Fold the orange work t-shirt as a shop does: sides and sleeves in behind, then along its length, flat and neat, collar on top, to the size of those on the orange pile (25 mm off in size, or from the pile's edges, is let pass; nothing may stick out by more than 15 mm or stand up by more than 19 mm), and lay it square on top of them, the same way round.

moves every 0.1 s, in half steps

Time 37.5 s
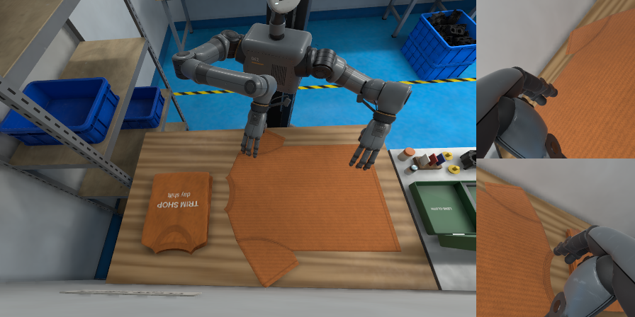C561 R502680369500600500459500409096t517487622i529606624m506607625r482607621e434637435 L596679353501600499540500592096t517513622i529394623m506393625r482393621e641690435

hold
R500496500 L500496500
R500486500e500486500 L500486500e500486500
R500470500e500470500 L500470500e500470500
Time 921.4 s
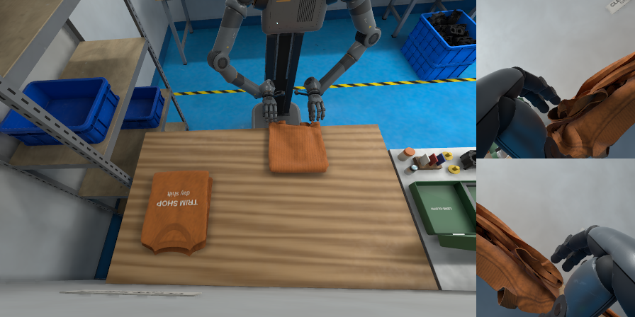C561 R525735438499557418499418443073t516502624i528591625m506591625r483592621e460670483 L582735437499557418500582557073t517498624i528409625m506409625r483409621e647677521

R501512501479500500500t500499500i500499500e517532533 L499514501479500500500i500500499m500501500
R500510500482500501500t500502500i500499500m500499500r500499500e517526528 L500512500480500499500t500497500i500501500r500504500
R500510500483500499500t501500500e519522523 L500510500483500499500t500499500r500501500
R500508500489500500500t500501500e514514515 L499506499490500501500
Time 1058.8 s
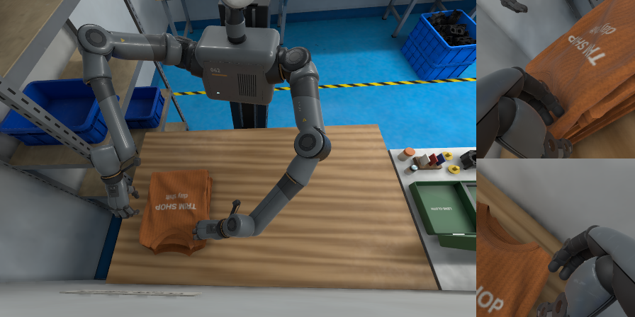C561 R386688310499600505506505400041t516518624i526576625m506576625r485576621e378595410 L450720290478598500598522502028t516475623i526430625m506431624r485430621e544644340

L513492499t500504500i500497500m500496500r500496500
L511488500t500502500m500498500r500498500
L511482500500500497500t500503500i500497500m500497500r500497500
L510478499500500494500
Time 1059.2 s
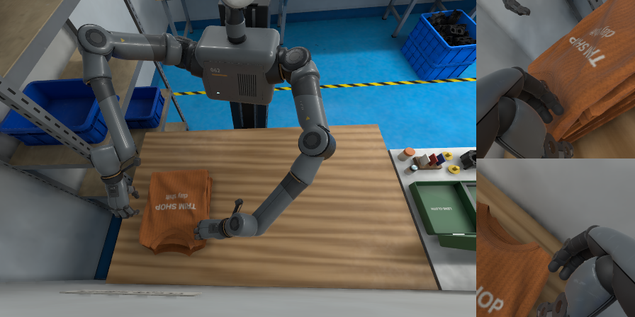C561 R386688310499600505506505400041t516518624i526576625m506576625r485576621e378595410 L453717290479598500598521503035t516479623i526427625m506427625r485427621e546641340

L507472499500500494500t500503500i500498500m500498500r500498500
L506468500500500494500
L501464501
L500464500500500494500
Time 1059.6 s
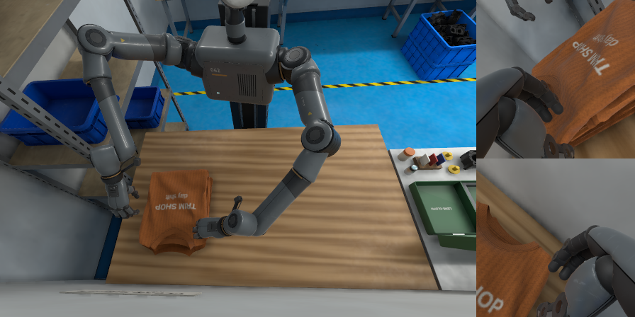C561 R386688310499600505506505400041t516518624i526576625m506576625r485576621e378595410 L454711290483598499598517503039t516481623i526425625m506425625r485425621e547634339

L500464500
L500464500502500496500
L500480500
hold
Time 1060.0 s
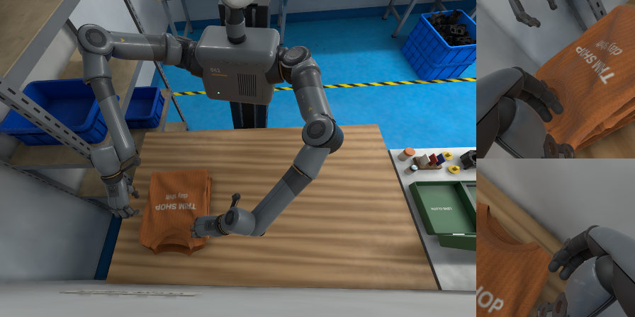C561 R386688310499600505506505400041t516518624i526576625m506576625r485576621e378595410 L454704290486599500599514503040t516482623i526425625m506425625r485425621e547628338

L500500500
hold
L501500501
L507504505499500501500
L511508509497500503500
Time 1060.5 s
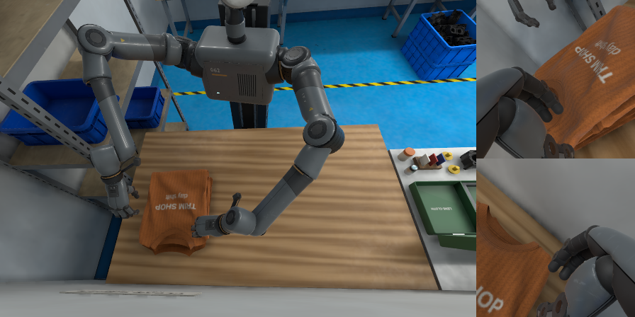C561 R385688310499600505506505400041t516518624i526576625m506576625r485576621e378595410 L454705290485599500599515503040t516482623i526425625m506425625r485425621e548628338

L515512511497500506500
L516516512500502508500
L518518514501500507500
L518520516501500507500
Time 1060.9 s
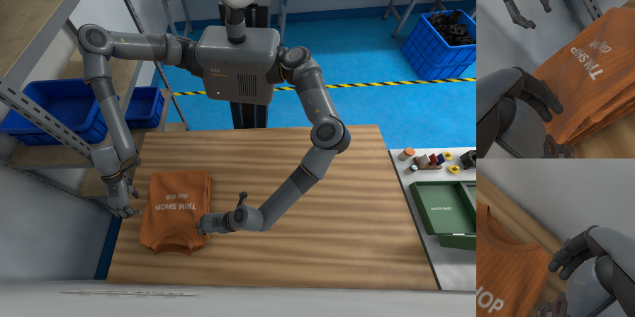C561 R386688310499600505506505400041t516518624i526576625m506576625r485576621e378595410 L458708293480598499598520502040t516482623i526425625m506425625r485425621e554632340

L516522518500500508500
L515524519500500508500
L513524518501500510500
L512524519501500510500
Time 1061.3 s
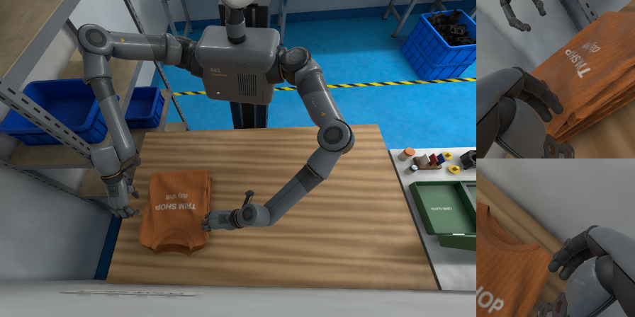C561 R386688310499600505506505400041t516518624i526576625m506576625r485576621e378595410 L461714297473596499596527502040t516482623i526425625m506425625r485425621e560638342

L510526520498500510500
L508526520498500510500
L505526520501500510500
L505526517501500507500
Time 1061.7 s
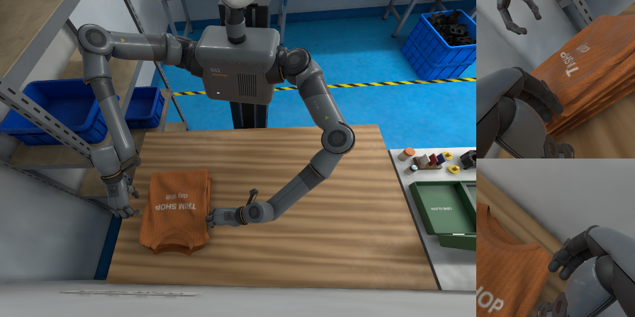C561 R386688310499600505506505400041t516518624i526576625m506576625r485576621e378595410 L462719301467594499594533502040t516482623i526425625m506425625r485425621e565646345

L502526514500500506500
L498524510500500506500
L495522507500500506500
L493518504
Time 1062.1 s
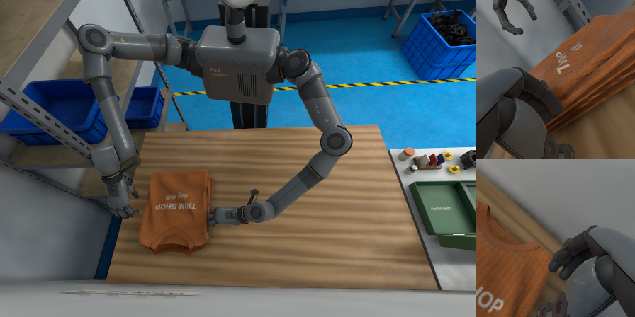C561 R386688310499600505506505400041t516518624i526576625m506576625r485576621e378595410 L462725303463593499593537502040t516482623i526425625m506425625r485425621e566652348

hold
L499502501
hold
hold
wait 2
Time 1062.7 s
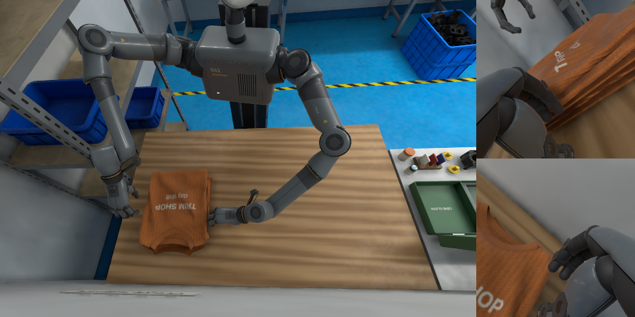C561 R386688310499600505506505400041t516518624i526576625m506576625r485576621e378595410 L461725303463593499593537502040t516482623i526425625m506425625r485425621e565653348

L494498500501500501500
L490498501
L487500501501500501500
L489500500
